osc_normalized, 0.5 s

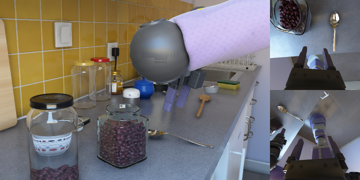R 326 38 290, 0 0 -100, 0 -100 0, 68. L 285 264 126, 19 17 -97, 54 -84 -4, 44. Camera -262 544 289, 92 -32 -22, -32 -95 2

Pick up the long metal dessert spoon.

[0.000, -0.008, 0.000, 0.000, 0.000, 0.000, -1.00, 0.296, -0.342, -0.379, 0.086, -0.175, 0.408, -0.29]
